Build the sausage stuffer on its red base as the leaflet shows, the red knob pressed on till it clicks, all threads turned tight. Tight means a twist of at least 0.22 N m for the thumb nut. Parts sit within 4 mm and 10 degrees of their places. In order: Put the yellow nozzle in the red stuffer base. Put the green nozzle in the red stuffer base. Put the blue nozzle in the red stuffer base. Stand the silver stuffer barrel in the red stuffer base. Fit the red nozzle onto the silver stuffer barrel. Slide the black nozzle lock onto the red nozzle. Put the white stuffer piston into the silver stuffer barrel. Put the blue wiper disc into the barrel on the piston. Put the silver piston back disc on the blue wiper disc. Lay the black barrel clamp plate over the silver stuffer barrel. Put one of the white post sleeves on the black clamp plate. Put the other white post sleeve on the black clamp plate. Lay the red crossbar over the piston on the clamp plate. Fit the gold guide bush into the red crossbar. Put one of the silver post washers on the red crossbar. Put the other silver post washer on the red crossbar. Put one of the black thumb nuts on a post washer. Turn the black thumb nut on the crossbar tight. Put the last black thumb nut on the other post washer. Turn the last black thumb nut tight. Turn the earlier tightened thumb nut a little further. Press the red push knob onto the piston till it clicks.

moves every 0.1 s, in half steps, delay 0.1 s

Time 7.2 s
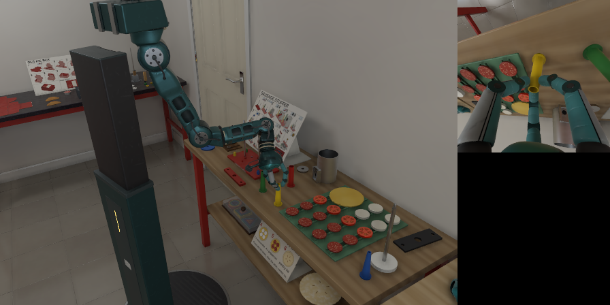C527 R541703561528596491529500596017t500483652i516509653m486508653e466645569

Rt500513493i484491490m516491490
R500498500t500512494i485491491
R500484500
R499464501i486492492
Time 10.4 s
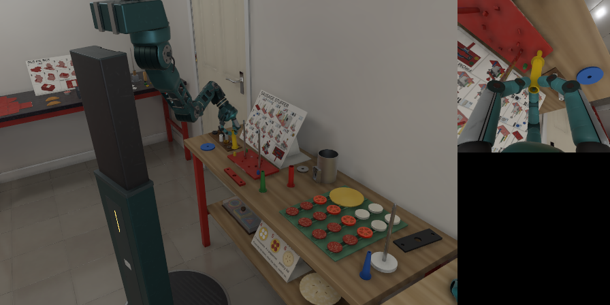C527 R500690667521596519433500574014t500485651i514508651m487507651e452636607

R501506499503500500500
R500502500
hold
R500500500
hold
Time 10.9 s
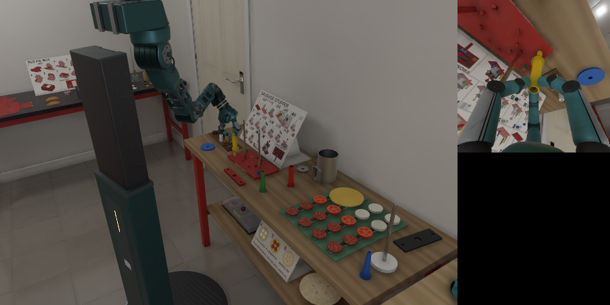C527 R500691667521596520433500574014t500485651i514508651m487507651e452636607

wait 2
R501502501494500503500
R501506501490500507500
R503510503490500507500
R503514503492500506500i486491492m514491492
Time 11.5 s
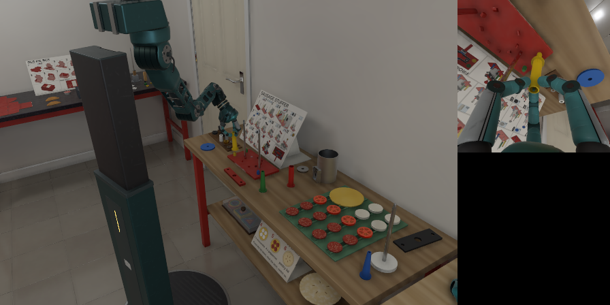C527 R500692667518597515433501574014t500485651i514508651m487507651e453634610

R501518501494500506500
R501522499
R501524499500500500500
R500524500
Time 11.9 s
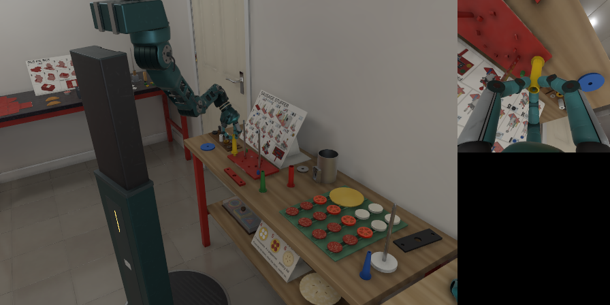C527 R500696667515598512433501574014t500485651i514508651m487507652e455632612

R499520501
R499514501i486491492m514491492
R499508499i486491492m514491492
Ri486491492m514491492
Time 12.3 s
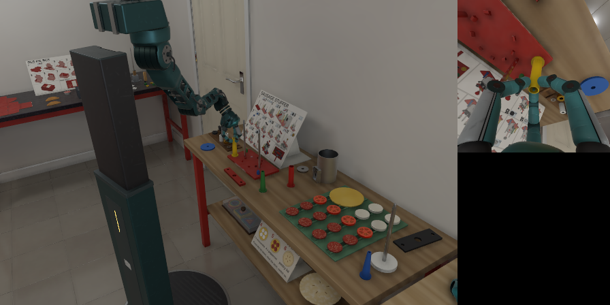C527 R500700667516598513433501574014t500485651i514508651m487507651e455631613

Ri486491492m514491492
Ri486491492m514491492
R501500501500500500500i486491492m514491492
Ri486491492m514491492
R500502500i486490492m514491492
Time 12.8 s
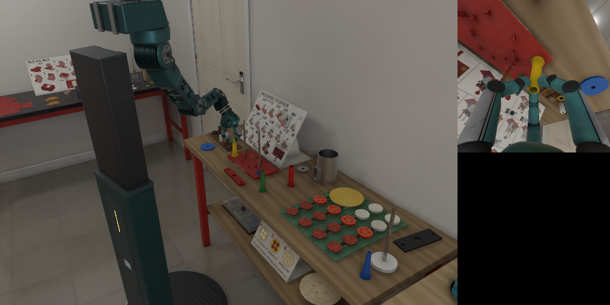C527 R500700667516598513433501574014t500485651i514508651m487507652e455631613

Ri486490492m514491492
R500500500i486490492m514491492
Ri486490492m514491492
Ri486490492m514491492
Ri486490492m514491492
Ri487491492m513491492
Rt500505498i494495497m506496497
Rt500499500i500500501m501500500
Ri501500500m499500500
Rt500498500i501501500m499501500
Ri502501499m498501499
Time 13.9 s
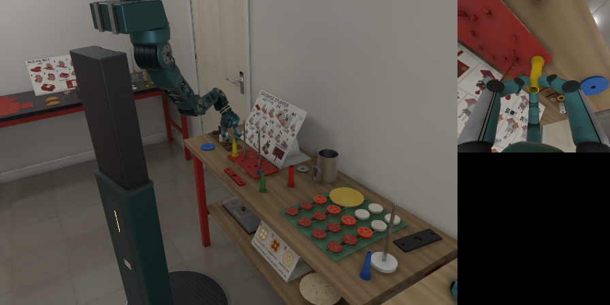C527 R500700667516598513433501574019t500483652i516509652m485508652e455631613

Rt500497500i503502500m497502500
Rt500490500i509505500m491505500
Rm491505501
Ri505503501
Rt500497501
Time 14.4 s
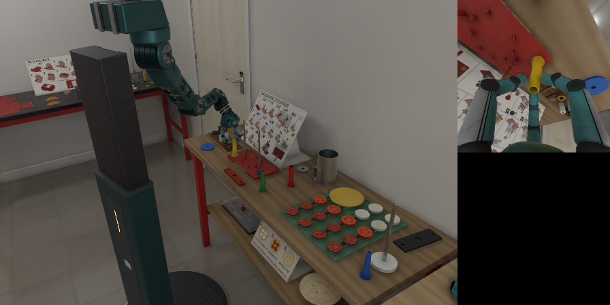C527 R500700667516598513433501574036t500474652i523513652m478513652e455631613

hold
hold
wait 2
R500490500
R499478499
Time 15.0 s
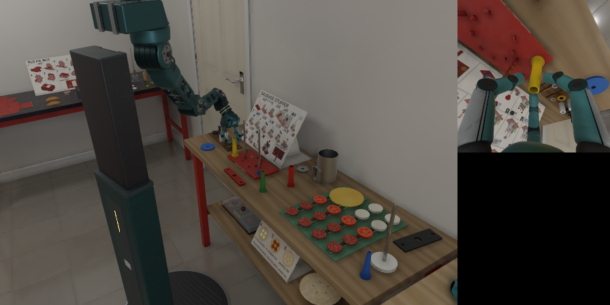C527 R500698667516598513433501574039t500472653i524514653m476514652e455631613

R497460492
R496442487499498501500
R495430470
R493428446500500503500
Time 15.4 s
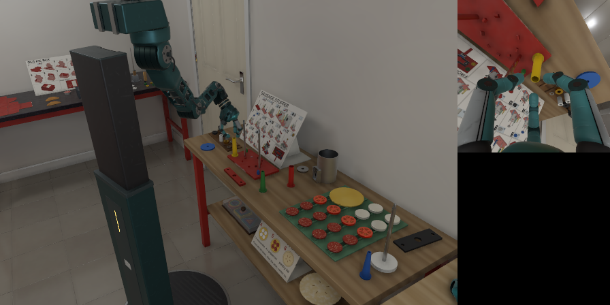C527 R499685662515598513432501573039t500472653i524514653m476514652e454635609

R503432431504496501500
R520434427508490497500
R531446422507490496500
R535462414503492497500
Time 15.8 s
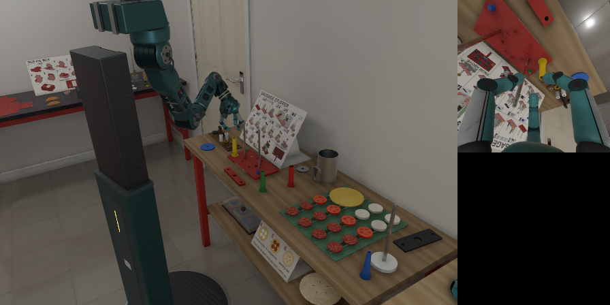C527 R502673648515597519428498569039t500472653i524514653m476514652e452642596

R536478407500496500500
R534490405499500504500
R529502403497502509500
R525512402495506511500
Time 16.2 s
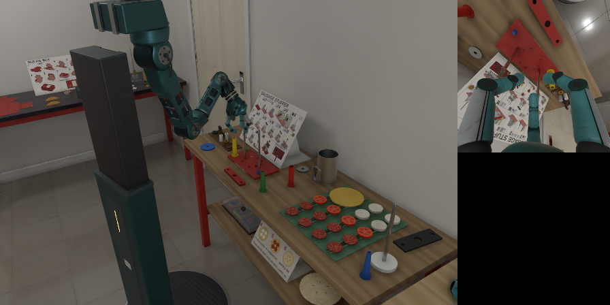C527 R510670625511598518428495569039t500472653i524514653m476514652e453646585

R524520403495506514500
R524526406495506517500
R532532412496506516500
R545534419499502510500
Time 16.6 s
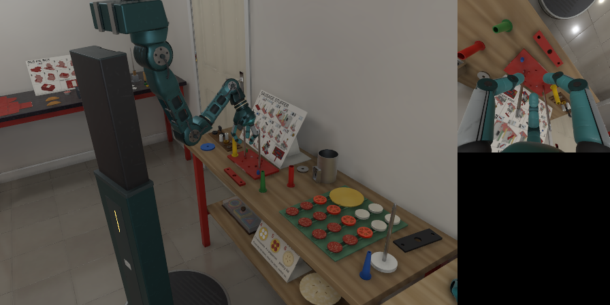C527 R516677604500599516432488572039t500472653i524514653m476514652e455648576

R554540424500500506500
R557544430500500503500
R547546443500500503500
R536548457
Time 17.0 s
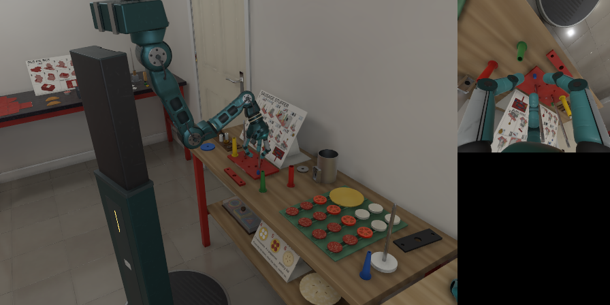C527 R526685591496598517432485571039t500472653i524514653m476514652e458647571

R525542474500500500500
R513532490
R503522497
R500514500
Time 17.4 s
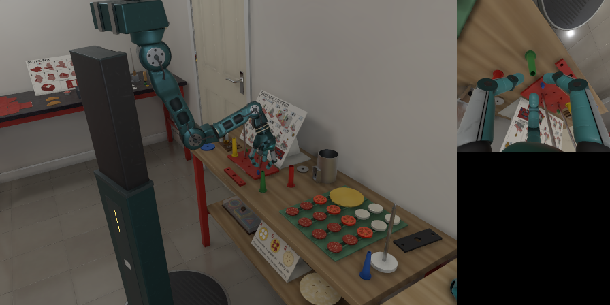C527 R529693587496598517432485571039t500472653i524514653m476514652e458647570

R500506500
hold
hold
hold
hold
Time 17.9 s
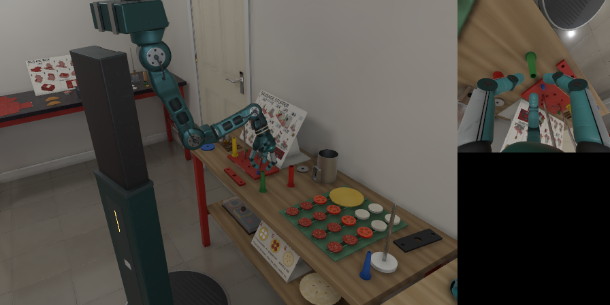C527 R529694587496598517432485571039t500472653i524514653m476514652e458648570

R499516501
R499532501
R500538500
R500536500
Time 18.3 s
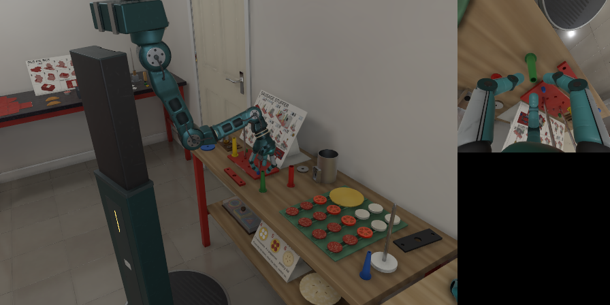C527 R529699588496598517432485571039t500472653i524514653m476514652e457648570

R500528500
R500518500
hold
hold
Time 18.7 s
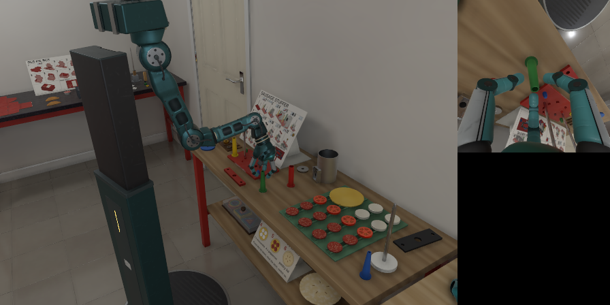C527 R529703588496598517432485571039t500472653i524514653m476514652e457648569

R500500500
hold
Rt500503500i497498500m502499500
Rt500506500i495497500m504497500
hold
Rt500506500i495497500m504497500
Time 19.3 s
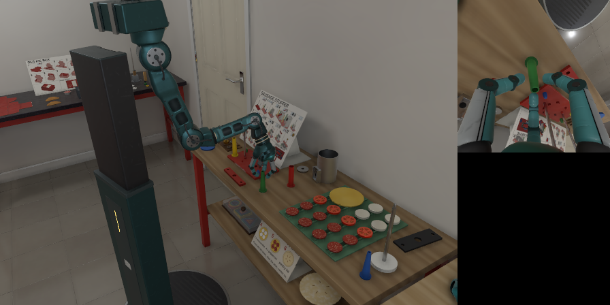C527 R529704587496598517432485571032t500476653i521512653m478513653e457648569

Rt500506500i495497500m504497500
Rt500506500i495497500m504497500
Rt500506500i495497500m505497500
Rt500506500i495497500m505497500
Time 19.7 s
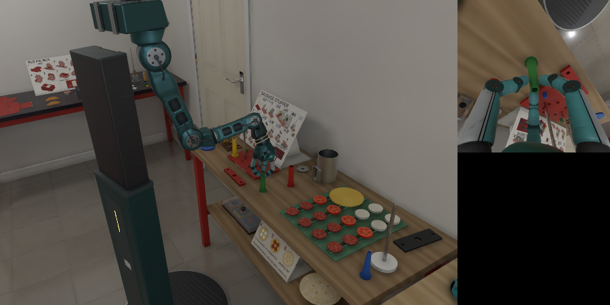C527 R529704587496598517432485571020t500483653i516509653m483510653e457648569

Rt500506500i495497500m505497500
Rt500506500i494497500m505497500
Rt500503498i495497497m504497498
Rt500508495i489494493m511494494
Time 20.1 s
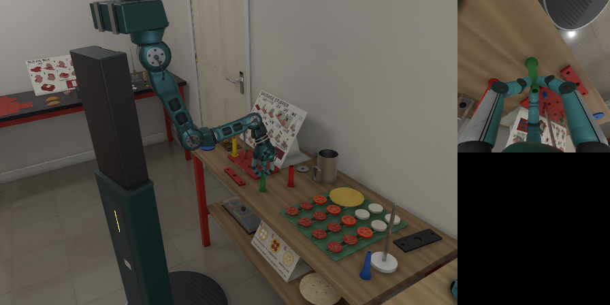C527 R529703587496599517432485571012t500487654i512507654m486508654e457648569

Rt500512492i483490488m517490489
Rt500513493m517490489
R500496500
R500482500
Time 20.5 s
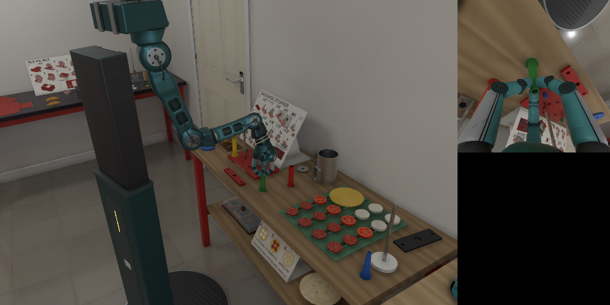C527 R529703588496598517432485571009t500489652i511506652m487508652e457648569

R500466500
R500448506
R503432514
R511424532500490500500
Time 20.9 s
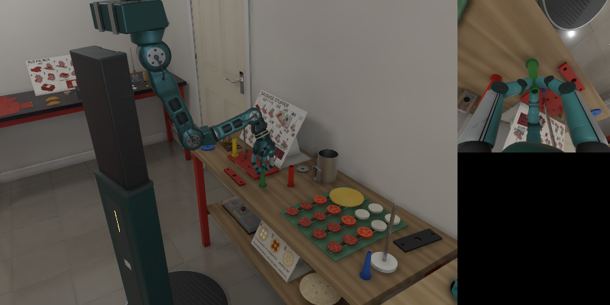C527 R529692589497599517432485572009t500489652i511506652m487508652e458647570

R519426552499478501500
R530438567499470501500
R537448580501464501500
R538460584501460501500
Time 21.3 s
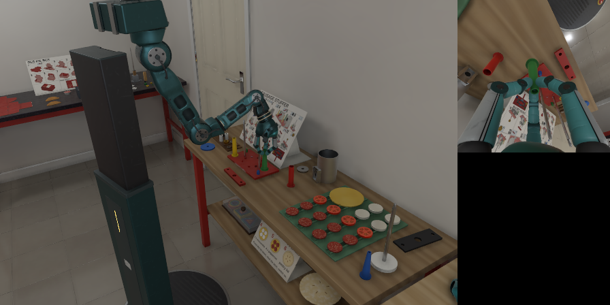C527 R534679600493599515420486559009t500489652i511506652m487508652e469642578

R537468588500458500500
R533476593500454500500
R526482597501452499500
R516492599501450499500
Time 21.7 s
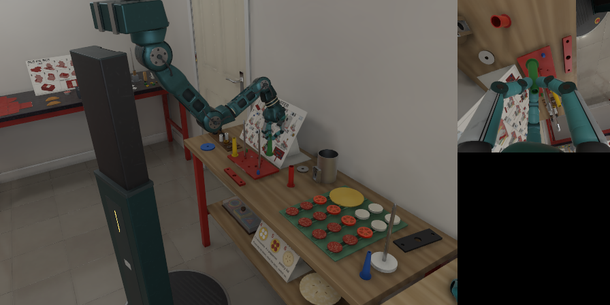C527 R542673620488599512405485528009t500489652i511506652m487508652e479634589

R505498599501448499500
R491504599503448500500
R478510598503450500500
R466514593501452499500
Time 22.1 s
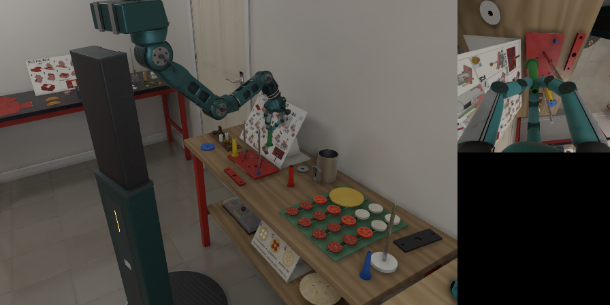C527 R541673645483598506402484485009t500489652i511506652m487508652e482626599

R456518589501452499500
R445524583501454499500
R439530575503456500500
R436532569503460500500
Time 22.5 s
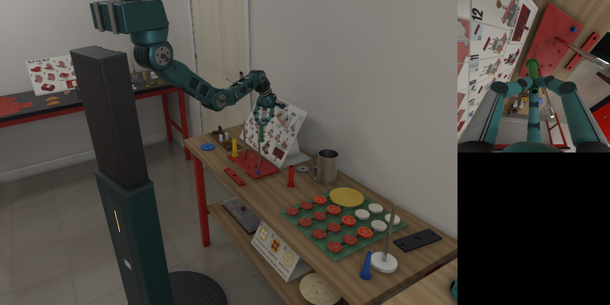C527 R530679663483598500414485452009t500489652i511506652m487508652e479623608

R435534562500466500500
R442538549500474500500
R453538535503480500500t500511494i484492490
R471532519503488500500i484492490
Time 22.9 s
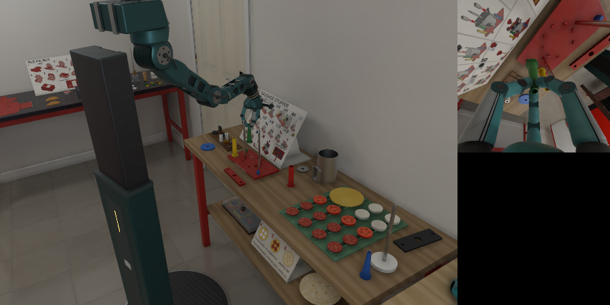C527 R519686674483598496425484436009t500489652i511506652m487508652e474622613

R487528507501494501500i484492490
R499520501i484492490
R501512499i484492490m517490489
Ri484492490
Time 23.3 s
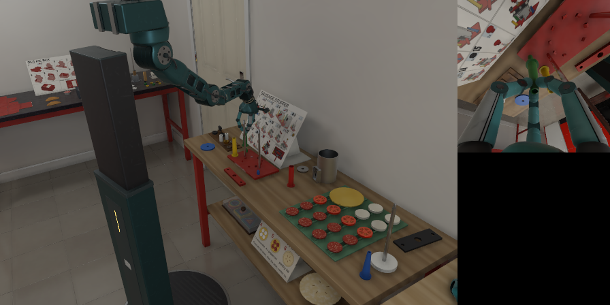C527 R516691675483598496428485432009t500489652i511506652m487508652e474621614

R500502500i484492490
Ri484492490
Ri484493490
Ri484493491
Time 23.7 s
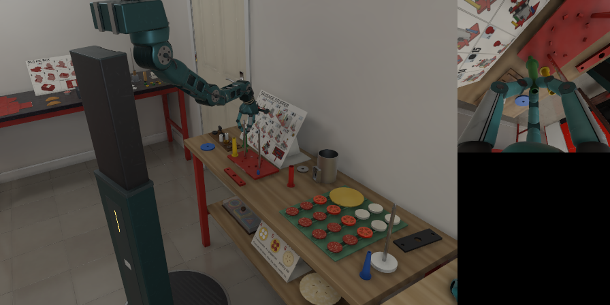C527 R516691676483598496428485432009t500489652i511506652m487508652e474621614

Ri484493491
Ri484493491
Ri484493491
Ri484493491
Ri484493491
Ri484493491
R500504500501500496500i484493491
R501510499503500491500i484493491
R500516497i484493491
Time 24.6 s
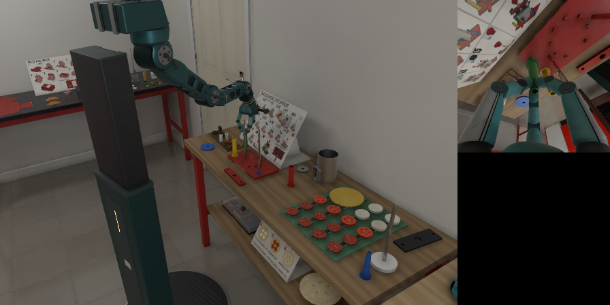C527 R516693675486599497428488432009t500489652i511506652m487508652e472623613

R500520500501500496500i484493491
R500522500i484493491
R500522500i484493491
R500520500i484493491
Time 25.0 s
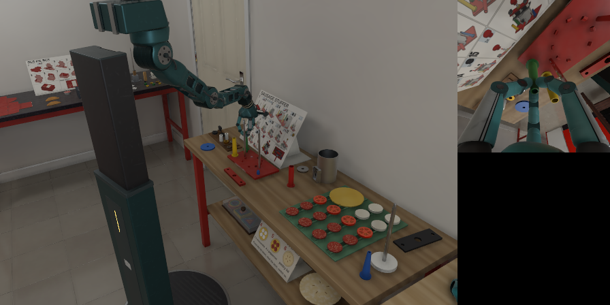C527 R516698675488599497427489432009t500489652i511506652m487508652e472623613

R500518500i484493491
R500514500i484493491
R500510500i484493491
Ri484493491
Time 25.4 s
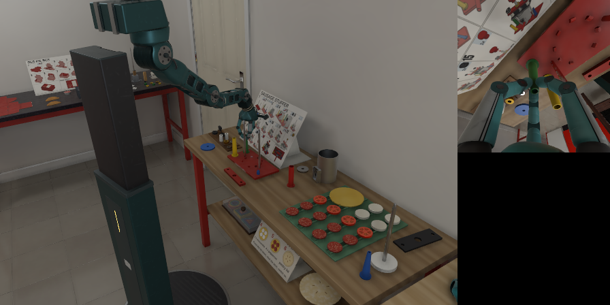C527 R516700675488599498427489432009t500489652i511506652m487508652e473621614

Ri484493491
R500504500i484493491
Ri484493491
Ri484493491
R500500500i484493491
Ri483494491
Ri483494491
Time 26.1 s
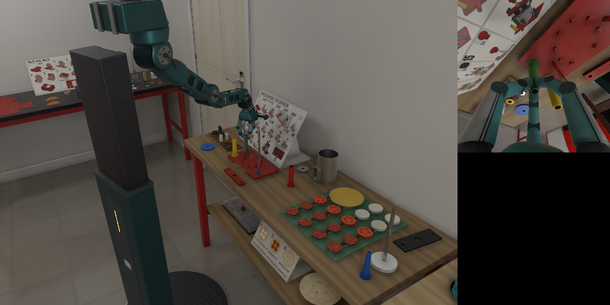C527 R516700675488599498427489432009t500489652i511506652m487508652e473621614

Ri483494491
Rt499509495i486495492m515491491
Rt500504498i494498497m506496497
Rt500499500i501500500m499500500
Rt500499500
Rt500498500i501501500m499501500
Rt500498500i502501500m499501500
Rt500495500i504502500m496502500
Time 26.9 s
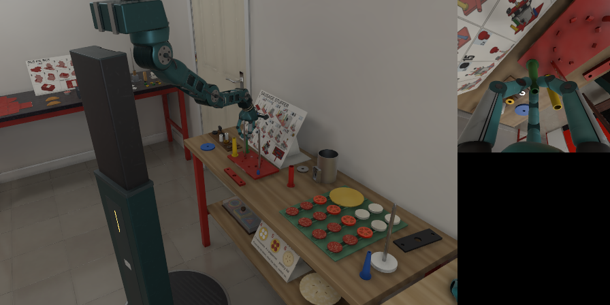C527 R516700675488599498427489432015t500486652i513508653m485509652e473621614

Rt500489500i509505500m491505500
Rt500488500i510505500m491505500
Rm495503500
Rm498501500
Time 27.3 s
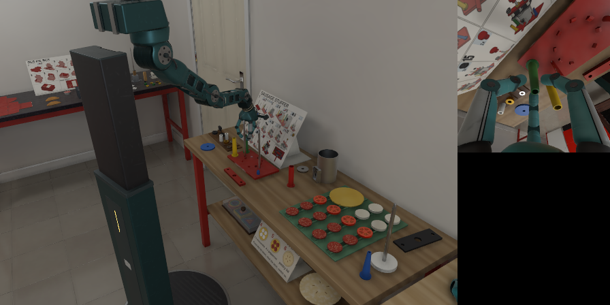C527 R516700675488599498427489432035t500474652i522513652m477514652e473621614

hold
hold
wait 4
R500488500
R500472500
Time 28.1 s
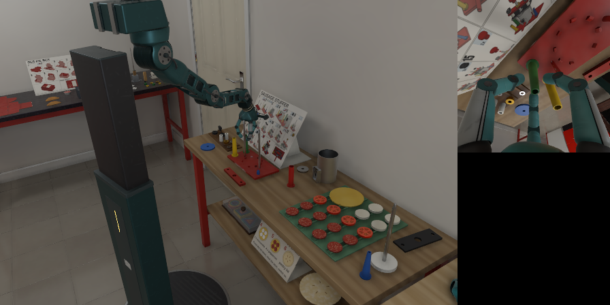C527 R516698676488599498427490432038t500473652i524514653m477514652e473622614

R503456497
R507440496
R518422493
R528408488503502500500
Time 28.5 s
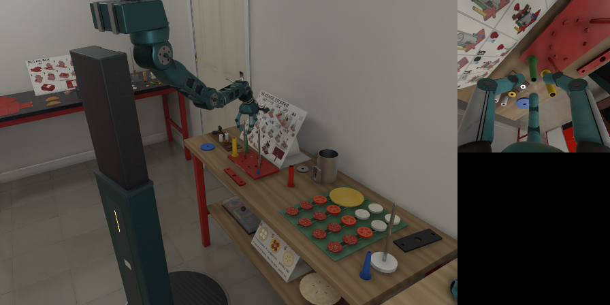C527 R519683674488599498427490432038t500473652i524514653m477514652e472624611

R528400485504504499500
R519398483506506497500
R497400483508508497500
R467410482510508496500
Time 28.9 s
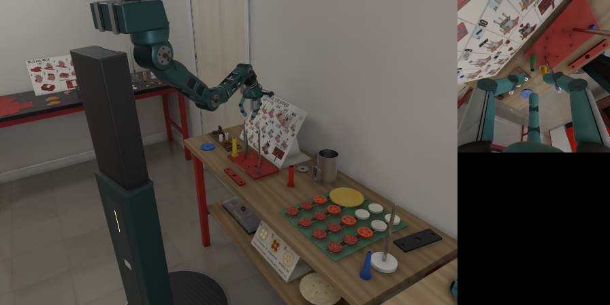C527 R522664671491599504424496435038t500473652i524514653m477514652e473625609

R435446479510510496500
R410486472508510497500
R414494454507508496500
R438482435507508496500
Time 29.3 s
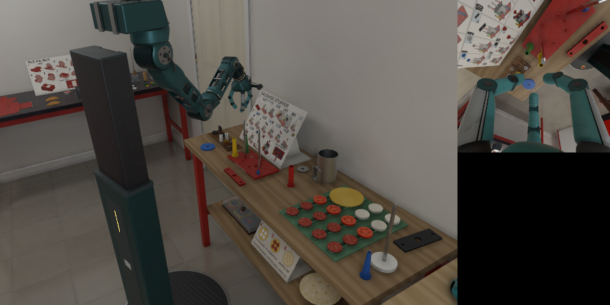C527 R506656664496599512420504440038t500473652i524514653m477514652e462636602

R463464431507508498500
R485448441504506499500
R494452461503504500500
R493464479
